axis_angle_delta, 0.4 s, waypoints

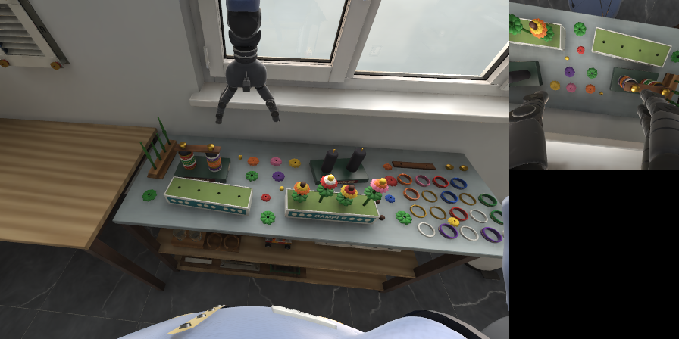R 693 37 1051, 0 0 -100, 0 100 0, 152, tips 0 -92 177, 15 90 178, -15 90 178. Base. Head 1 50. Camera 133 1 1464, 63 1 -77, 2 -100 0

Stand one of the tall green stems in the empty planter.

position: 0.0 -0.1 0.0
base: 1.3 8.5 -2.8
